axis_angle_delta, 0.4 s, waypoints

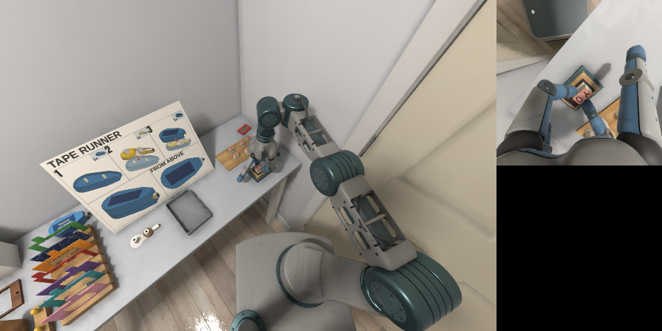R 447 90 50, -4 4 -100, 79 61 0, 19, tips 0 -20 157, 108 0 151, 0 18 157, -99 0 155. Base. Camera 12 160 684, 57 -3 -82, -4 -100 0

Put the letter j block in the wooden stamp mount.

position: 2.1 1.0 2.9; rotation: -0.62 -0.78 0.02 0.4; gripper: 2.2; thumb: 0.0 0.0 0.0; index: 0.7 0.0 -0.5; middle: 0.0 0.3 0.0; ring: -2.0 0.0 -1.3
base: 0.0 0.0 0.0
